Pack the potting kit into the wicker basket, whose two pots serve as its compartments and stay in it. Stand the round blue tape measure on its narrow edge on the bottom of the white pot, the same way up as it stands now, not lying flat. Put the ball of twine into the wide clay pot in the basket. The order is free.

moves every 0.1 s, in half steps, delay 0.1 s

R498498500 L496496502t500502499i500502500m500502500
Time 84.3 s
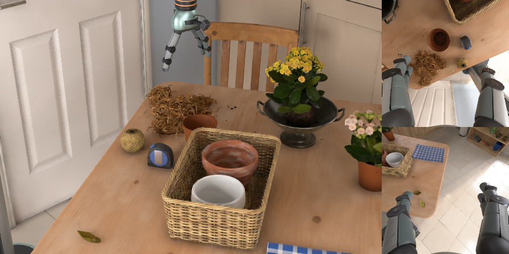C529 R405648482574566487493488401126t500425646i512574647m488574647e309637544 L498675660500600500427500432126t500575645i512426647m488426647e457588722

Lt500510495i500505501m500505501
Li500519505m500519505
Li500522505m500522505
Li500522504m500522504
Li500522502m500522502
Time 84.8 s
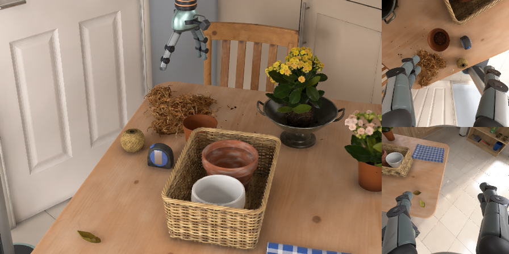C529 R405648482574566487493488401126t500425646i512574647m488574647e310637544 L498675660500600500427500432123t500585641i512445651m488445651e457587722

Li500522500m500522500
Li500522499m500522499
Li500522497m500522497
Li500519496m500519496
Lt500501500i500514496m500514496
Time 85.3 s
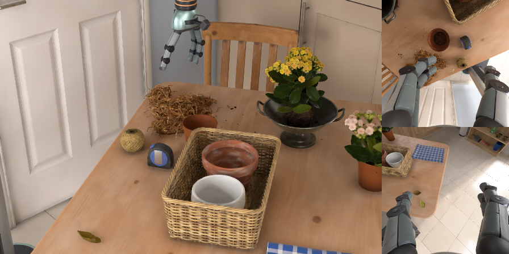C529 R405648482574566487493488401126t500425646i512574647m488574647e310637544 L498675660500600500427500432090t500585640i512478651m488478651e457587722

Lt500502499i500508497m500508497
Lt500502499
Lt500502499
Lt500502499
hold
L494496503t500499501
hold
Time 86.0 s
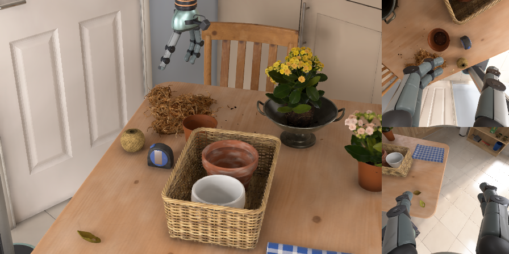C529 R405648482574566487493488401126t500425646i512574647m488574647e310637544 L498675660500600500427500432083t500589639i512488647m488488647e457587722

L494496503
Lt500499500
L496496502
L494498503t500501500
L482514504502510496500t500502499
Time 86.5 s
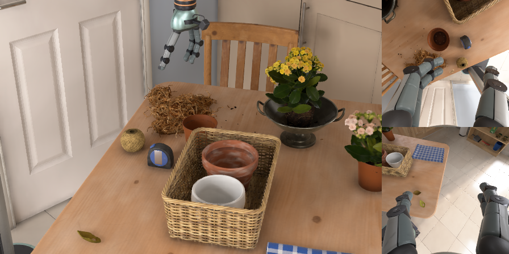C529 R405648482574566487493488401126t500425646i512574647m488574647e310637544 L497675660500600500427500432081t500587640i512488647m488488647e458585722

L466534503503522490500
L448552505505532484500
L436566506504540482500
L430574504506542479500
L426578505506544479500
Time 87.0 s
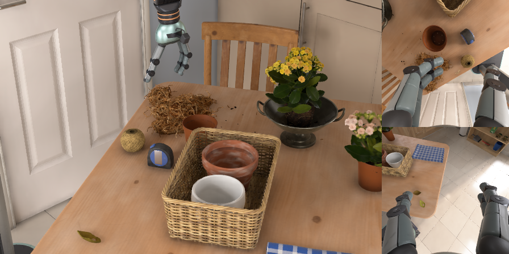C529 R405648482574566487493488401126t500425646i512574647m488574647e310637544 L488686661510599502414510450083t500589639i512488647m488488647e450596725

L428576505506546477500
L430576504506546477500
L430576504506544479500
L434574504506542479500
L444560503506536481500
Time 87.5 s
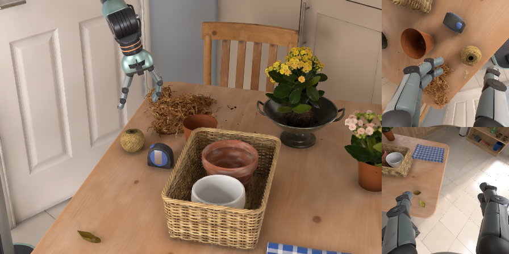C529 R405648482574566487493488401126t500425646i512574647m488574647e310637544 L470708661530595499405529490083t500589639i512488647m488488647e416624727

L460544504505526487500
R498498502 L478524504501514494500
L492510503500506496500
L498502502
hold
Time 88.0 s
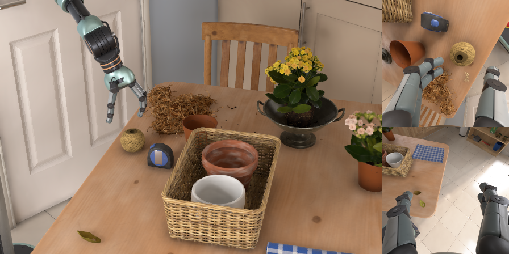C529 R404648482574566487493488401126t500425646i512574647m488574647e310637544 L461718662539592495409539511083t500589639i512488647m488488647e397630723

hold
hold
hold
hold
L500500500
hold
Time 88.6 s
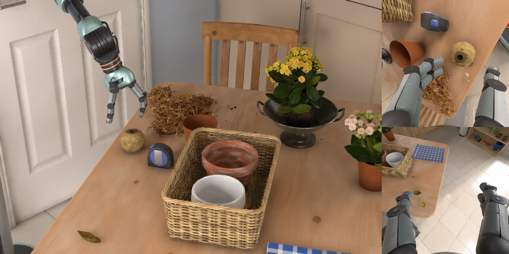C529 R404648482574566487493488401126t500425646i512574647m488574647e310637544 L461718662539592495409539511083t500589639i512488647m488488647e396630723

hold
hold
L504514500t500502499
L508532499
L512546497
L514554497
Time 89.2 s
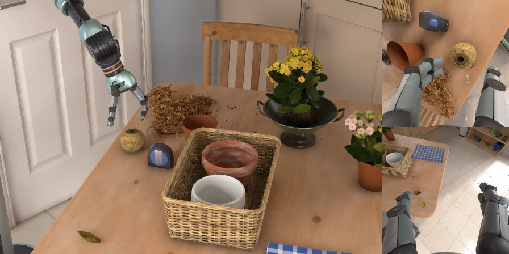C529 R404648482574566487493488401126t500425646i512574647m488574647e310637544 L462722661539592495409539511085t500590638i512488647m488488647e396632720

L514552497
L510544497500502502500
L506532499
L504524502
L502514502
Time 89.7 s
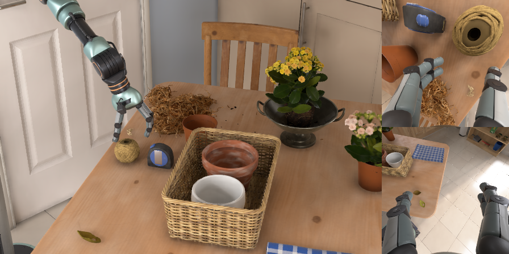C529 R405648482574566487493488401126t500425646i512574647m488574647e310637544 L465735660538592495409539512085t500590638i512488647m488488647e397638712

hold
hold
hold
L494498482
L491498465
L488498453
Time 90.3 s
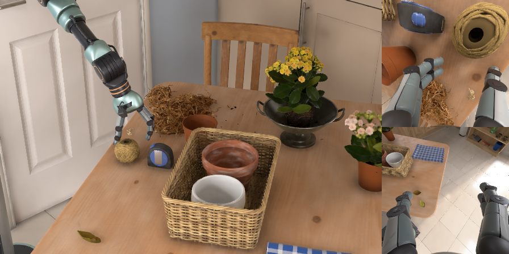C529 R405648482574566487493488401126t500425646i512574647m488574647e310637544 L465737659538592495408538512085t500590638i512488647m488488647e396639710

L487498451
L488498455
L489498463
L492500481
hold
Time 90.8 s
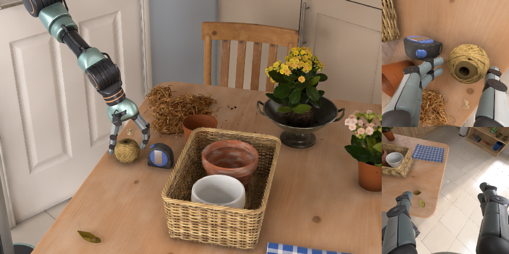C529 R404649482574566487493488401126t500425646i512574647m488574647e310637544 L462737647538592495408539512085t500590638i512488647m488488647e392644700

hold
L500498502
hold
hold
Lt500480508i500506500m500506500
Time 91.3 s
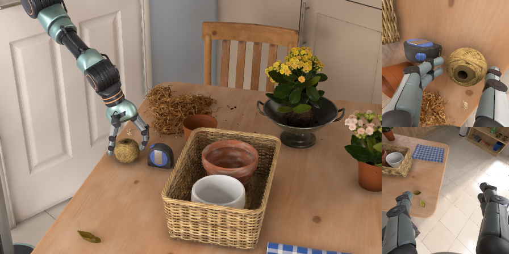C529 R404648482574566487493488401126t500425646i512574647m488574647e310637544 L462737646538592495408538512085t500590638i512488647m488488647e392644699

hold
Lt500488506i500506500m500506500
Lt500496502i500503498m500502498
Lt500492503i500507496m500505496
Lt500487505i500508496m500507496
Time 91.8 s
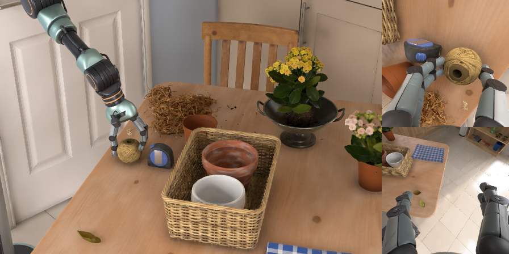C529 R404648482574566487493488401126t500425646i512574647m488574647e310637544 L462737646538592495408538512068t500577644i512492648m488492647e392644699

hold
Li500509496m500508497
Lt500491503
hold
hold
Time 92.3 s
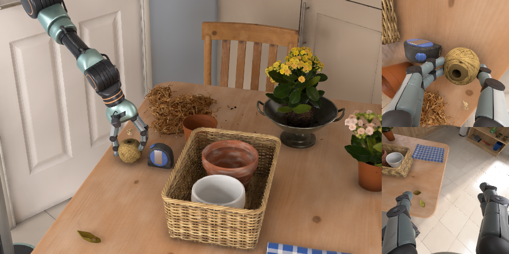C529 R404648482574566487493488401126t500425646i512574647m488574647e310637544 L462737646538592495409539512063t500573646i512492647m488493646e392644699

L504474498
L510448495498502498500
L517424490498506498500
L527412485500508500500
L540406476500508500500
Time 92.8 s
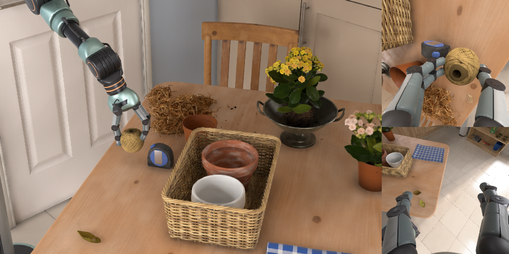C529 R404648482574566487493488401126t500425646i512574647m488574647e310637544 L465724644539592493409539514062t500572646i512493646m488494646e393643703

L551412469500508498500t500494502i500507497m500505498
L563422462500510498500
L570434457500510498500t500492502i500511497m500510498
L578444453500512498500t500489501
L580456450500512498500
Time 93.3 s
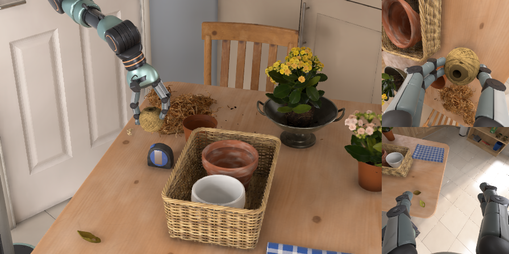C529 R405648482574566487493488401126t500425646i512574647m488574647e310637544 L482704634540591490411541522061t500572646i512494647m488495647e409642704

L584466448500510498500
L587472446498510498500
L585482446498510498500
L587488444500512498500
L587492446500512498500
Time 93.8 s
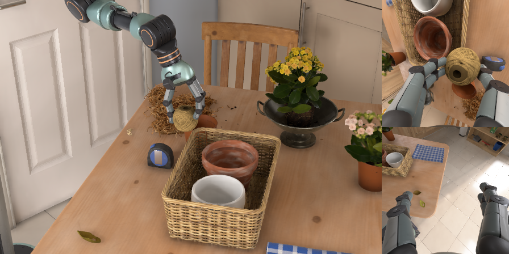C529 R405648482574566487493488401126t500425646i512574647m488574647e309637544 L506697619539591485415542531058t500571644i512496647m488496647e427643689

L587494446498510498500
L585496446498510498500
L580496448500510498500
L561496460500506496500
L542496474500504498500
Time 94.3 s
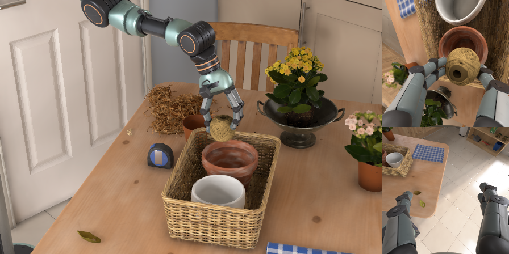C529 R405648482574566487493488401126t500425646i512574647m488574647e309637544 L529696605538590481418543539058t500571644i512496647m488496647e442638667

L519498488
L506496497500502498500
L500496502
hold
hold
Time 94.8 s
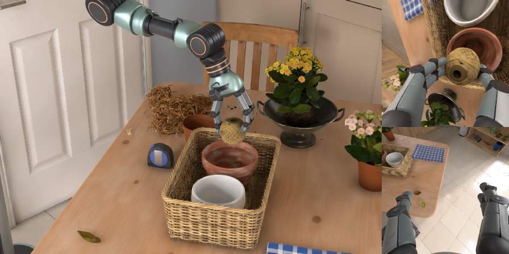C529 R405648482574566487493488401126t500425646i512574647m488574647e309637544 L533696602539590480420544540058t500571644i512496647m488496647e446635660

hold
R498502500 L498502500
R498512502e504514500 L498512502e502512496
R498526502e504530500 L496524502e502528498
R498540502e504540500 L496538502e502540498
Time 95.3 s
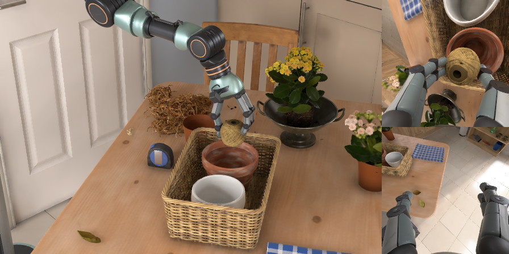C529 R405651482574566487493488401126t500425646i512574647m488574647e309638544 L533699602539590480420544540058t500571644i512496647m488496647e446635660

R498548500e504542502 L498546500e501538494
R498550502e502544504 L498548500e501540494
R498542502e504542500 L498540502e502540496
R498536502e504540498 L498536502e502538498
R496538502e504540500 L498540502t500489503i500508497e502538496
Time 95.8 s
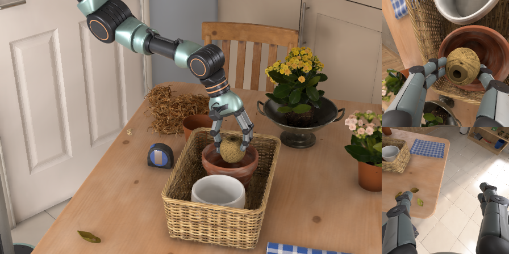C529 R405663482574566487493488401126t500425646i512574647m488574647e309650545 L533711602539590480420544540058t500571644i512496647m488496647e446647660

R498536502e504540500 L498538502e502538496
R498538500e504540498 L498536502e502538498
R498538500e504540498 L498536502e502538498
R498538500e504540500 L498536500e502538496
R498532502e504540498 L498532500e502540498
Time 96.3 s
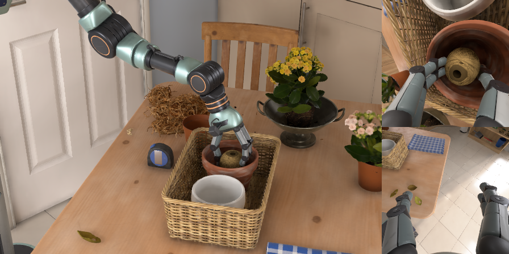C529 R405675482574566487493488401126t500425646i512574647m488574647e309661545 L533722602539590480420544540058t500571644i512496647m488496647e446658660

R498520502e504532496 L498518502e502534500
hold
hold
hold
hold
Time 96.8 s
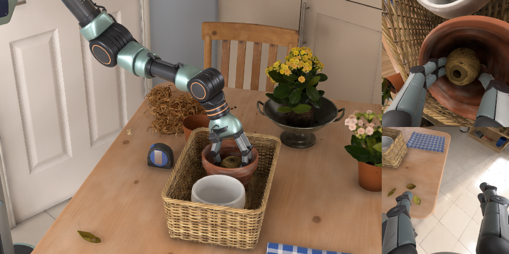C529 R405678482574566487493488401126t500425646i512574647m488574647e309667544 L533726602539590481420544540058t500571644i512496647m488496647e446665660

hold
L500510500
L502520502
L502522502
L500518502
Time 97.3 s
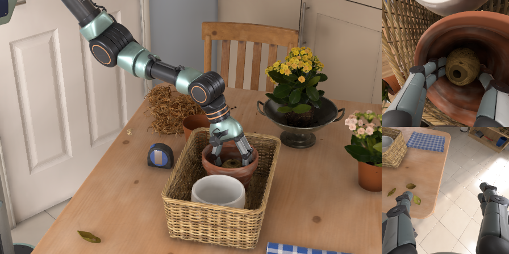C529 R405679482574566487493488401126t500425646i512574647m488574647e309667544 L534729602539590481420544540058t500571644i512496647m488496647e446664659

L498510502
hold
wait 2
Lt500497502i500495501m500495501
Lt500496502
Li500495501m500495501
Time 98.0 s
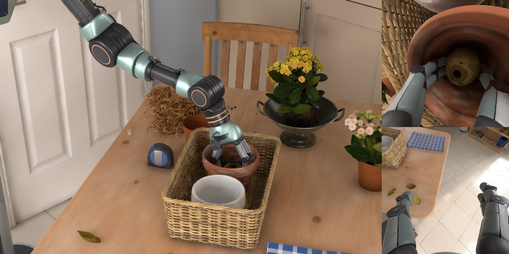C529 R405679482574566487493488401126t500425646i512574647m488574647e309667544 L534731602539590481420544540058t500571645i512496648m488496647e446664658

Lt500496503i500495501m500495501
Lm500496501
Lt500498501i500498500
hold
hold
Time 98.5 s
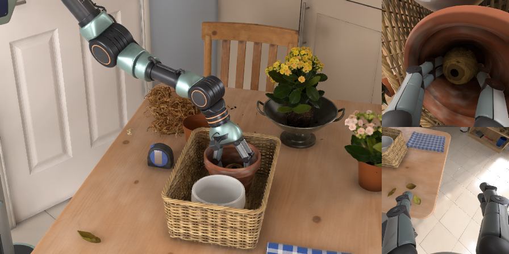C529 R405679482574566487493488401126t500425646i512574647m488574647e309667544 L534732602539590481420544540063t500569647i512489649m488490649e446664658

hold
L498476502
L496460502
L494470505t500508497i500504499m500506498
Lt500509496i500504500
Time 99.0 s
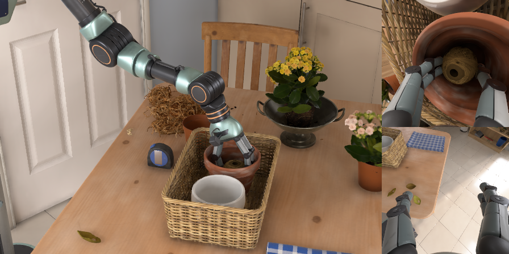C529 R405679482574566487493488401126t500425646i512574647m488574647e309667544 L534729602539590480420544540064t500569646i512488649m488489649e446664660

Lt500509496
Lt500504498i500502499m500500499
L498500500t500501500i500501499m500498500
L496496502t500488502i500485499m500482500
L494476505498498500500t500475503i500476499m500475500
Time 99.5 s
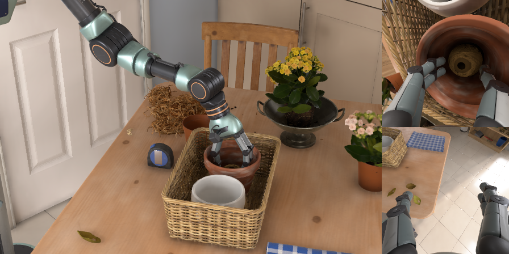C529 R405679482574566487493488401126t500425646i512574647m488574647e309667544 L534726602539590480420544540067t500577643i512492648m488493647e446664660

L492452505498496500500t500484502i500481498m500481499
L488426505498494502500t500489501i500493498m500493498
L485408509498492502500t500495501i500501499m500501499
L479402514494486503500t500488499i500496500m500496500
L472406519492478505500t500484499i500495501
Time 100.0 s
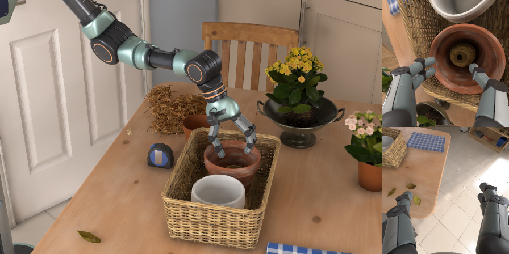C529 R405679482574566487493488401126t500425646i512574647m488574647e309667544 L531712604539590481418544536065t500555647i512473646m488473646e447665666

L458428528487462509500t500486499
L451456535483448512500t500489499
L445482537481442512500t500499500i500501500m500501500
L449498535479444510500t500497499i500504499m500504499
L447504537479442512500t500498500i500499500m500499500
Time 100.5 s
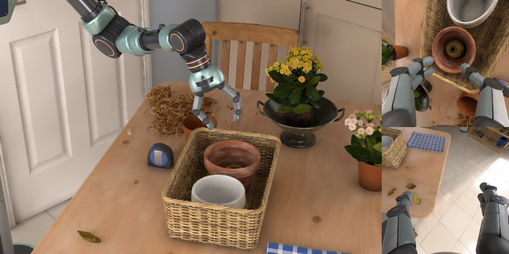C529 R405679482574566487493488401126t500425646i512574647m488574647e309667544 L520696611540590484408540497052t500538645i512469647m488469646e445665677

L447506537479442512500t500495499i500502499m500501500
L445510537479442512500t500497500i500498500m500498501
L443514539481442512500i500501500m500501500
L440520544481442512500t500498501i500498501m500498501
L438528544479444512500m500499500
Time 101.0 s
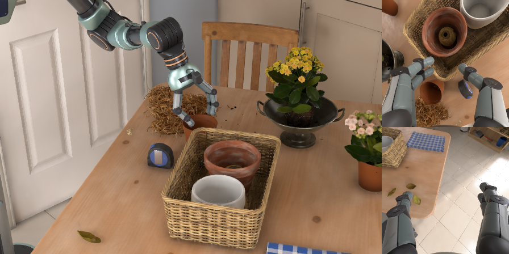C529 R405679482574566487493488401126t500425646i512574647m488574647e309667544 L506699621539591487422525443047t500534645i512470646m488470646e440665692

L432538546479444512500
L430548549481446512500i500499500
L430556549483452510500
L436560544487460509500
L451548533491472507500
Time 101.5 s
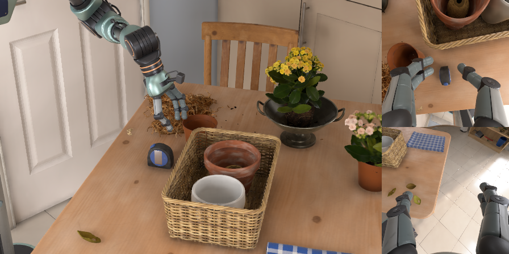C529 R405679482574566487493488401126t500425646i512574647m488574647e309667544 L488710633536593489458506410047t500533646i512469647m488469646e430662710

L468532523494484503500
L481518512
L492508505500498502500
hold
L498498502500500500500
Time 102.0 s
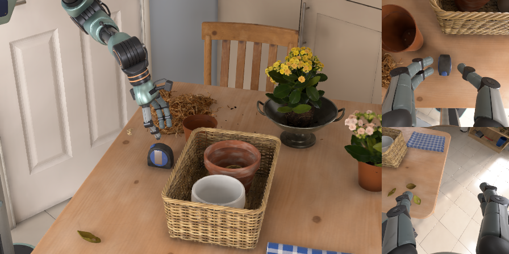C529 R405679482574566487493488401126t500425646i512574647m488574647e310667544 L480719638534593490471500404047t500533646i512468647m488469646e423662715

hold
hold
hold
L498518500
L500538500
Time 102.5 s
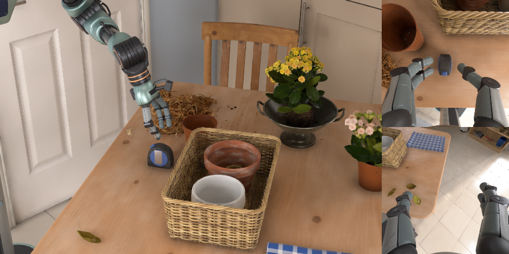C529 R405678482574566487493488401126t500425646i512574647m488574647e310667544 L480719638534593490471500404047t500533646i512468647m488469646e423662715

L500550500
L500552500
L498546502
L498534502
L498516502
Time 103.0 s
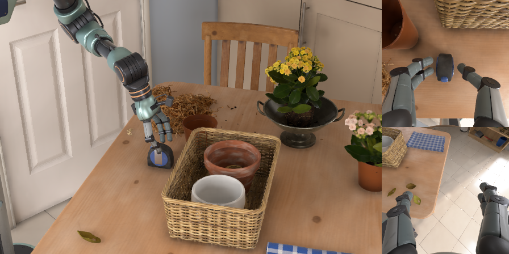C529 R405679482574566487493488401126t500425646i512574647m488574647e310667544 L480730638534594490471500404047t500533646i512468647m488469646e415668709

hold
L498500502
hold
Lt500495500i500505500m500504500
Lm500505500
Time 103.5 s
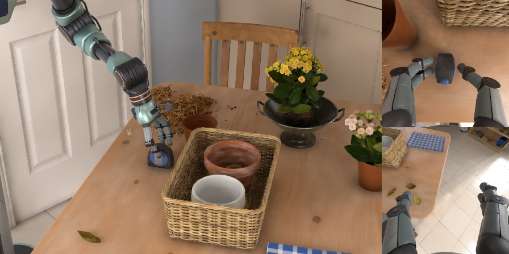C529 R405679482574566487493488401126t500425646i512574647m488574647e310667544 L480734638534593490471500404047t500533646i512468647m488469646e414668708

Lt500494500i500506500
Lt500494500i500506500m500505500
Lt500494500i500506500m500505500
Lt500494500i500506500m500505500
Lt500497500i500501500m500505500
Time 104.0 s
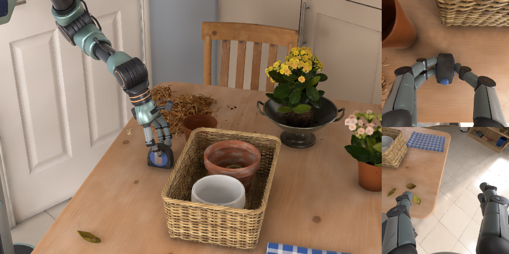C529 R405679482574566487493488401126t500425646i512574647m488574647e310667544 L480734638534593490471500404031t500524646i512476647m488476646e414668708

Lt500496499i500504499m500502500
Lt500488496i500509497m500507498
Lt500481493i500515495m500512496
Lt500479491i500516494m500515495
Li500517494m500515495
Lt500480492
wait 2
L500476498500502500500
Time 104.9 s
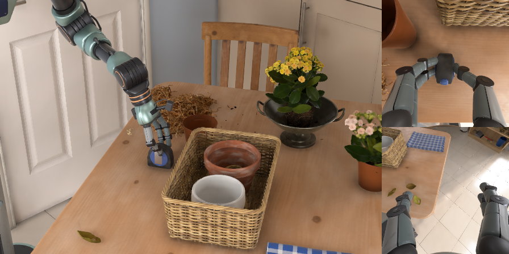C529 R405679482574566487493488401126t500425646i512574647m488574647e310667544 L480734638534594490471500404026t500521645i512478647m488478646e414668708

L503452494
L505428489500504500500
L507410487500506500500
L508400483500508500500
L512402479500508500500
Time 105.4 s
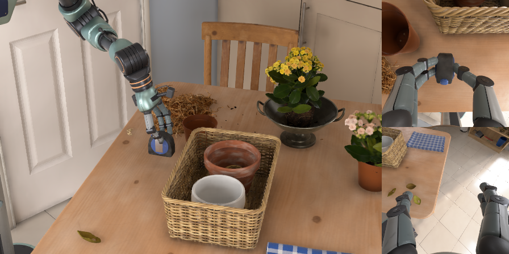C529 R405679482574566487493488401126t500425646i512574647m488574647e310667544 L481720636534594489468500405026t500521645i512478647m488478646e422664712

L519408466500508500500
L526414453500510500500
L531430441500512500500
L538446430500514500500
L543464422500514500500
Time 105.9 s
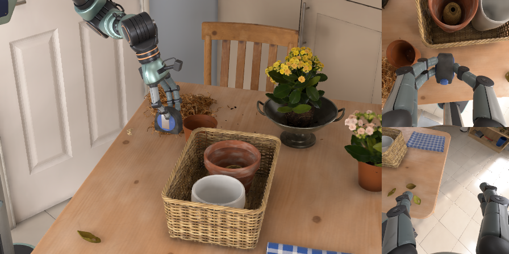C529 R405679482574566487493488401126t500425646i512574647m488574647e310667544 L488697625532594486460500408026t500521645i512478647m488478646e436663703

L546480415500512498500
L546492413498512498500
L544498414498512500500
L546502413500512498500
L548502415500512498500
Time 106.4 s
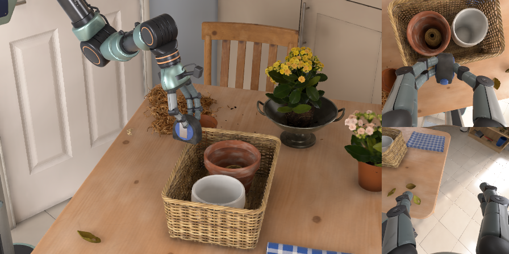C529 R405679482574566487493488401126t500425646i512574647m488574647e309667544 L501693602530594481449499414026t500521645i512478647m488478646e438670670

L546502415500512498500
L546500415500512498500
L545502420498510498500
L543500424498510498500
L535500441500508498500
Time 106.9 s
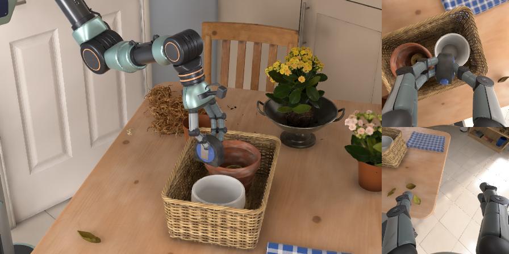C529 R405679482574566487493488401126t500425646i512574647m488574647e309667544 L514694578528594478440499420026t500521645i512478647m488478646e443663644

L524498460498506498500
L512498481
L504498496
L500498502
hold
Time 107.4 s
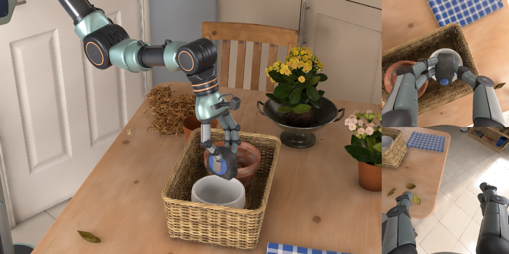C529 R405679482574566487493488401126t500425646i512574647m488574647e309667544 L520695568527593477436499423026t500521645i512478647m488478646e447655635

hold
L498518502
L496540500
L494564501
L494578501
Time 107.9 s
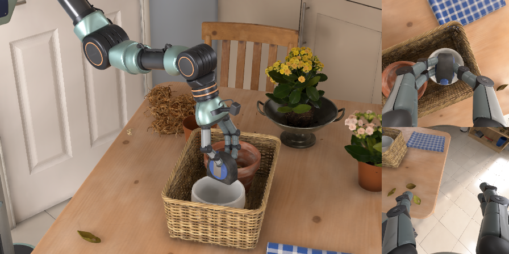C529 R405679482574566487493488401126t500425646i512574647m488574647e309667544 L520700568527593477436499423026t500521645i512478647m488478646e446656635

L492580501
L492572501
L494560501t500481492m500516494
L496544500
L498532502
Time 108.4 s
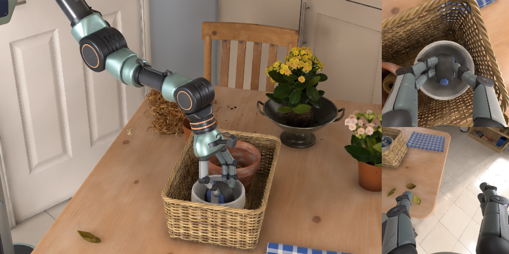C529 R405679482574566487493488401126t500425646i512574647m488574647e309667544 L519721567527593477436499423026t500521645i512478647m488478646e444657635

L498528504
L498524502
L496522502
hold
L498498504
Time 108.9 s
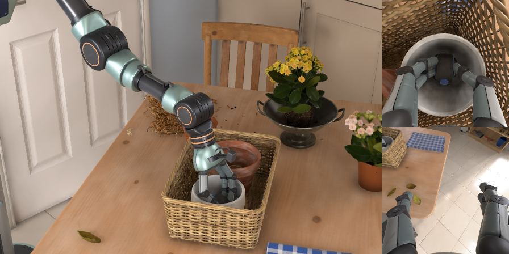C529 R405679482574566487493488401126t500425646i512574647m488574647e309667544 L519729567527593477436499423026t500521645i512478647m488478646e445655633

hold
hold
L498496502
L498498502t500485494i500513496m500512496
Lt500495499i500504499m500504499
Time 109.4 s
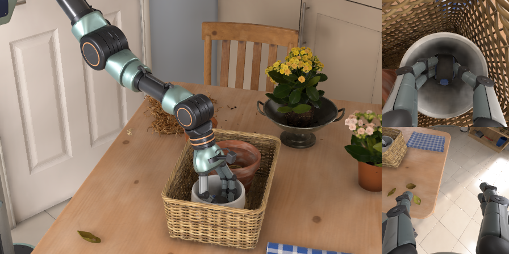C529 R405679482574566487493488401126t500425646i512574647m488574647e309667544 L519730567527593477436499423026t500521645i512478647m488478646e445655633

Lt500501500i500499500m500499500
Lt500502500i500498500m500498500
Lt500503500i500497500m500497500
Lt500503500i500496500m500496500
Lt500505500m500495500
Lt500505500m500495500
